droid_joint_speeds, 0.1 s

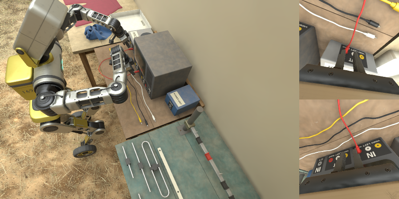R joints 95 10 -96 94 -110 83 -90, 485 20 884, 40 -3 -91, 8 100 0, 22. L joints 82 57 -81 106 -114 82 -120, 515 278 883, 39 8 -92, -20 98 0, 22. Torso joints 325. Base. Camera 315 -667 1732, 22 46 -86, 95 -31 7

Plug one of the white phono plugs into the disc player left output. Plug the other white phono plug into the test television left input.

[0.03, 0.38, -0.04, 0.33, 0.00, 0.20, 0.53, 0.80, -0.01, -0.01, 0.01, 0.05, -0.08, 0.25, 0.68, 0.80, 0.000, 0.000, 0.000, 0.00]
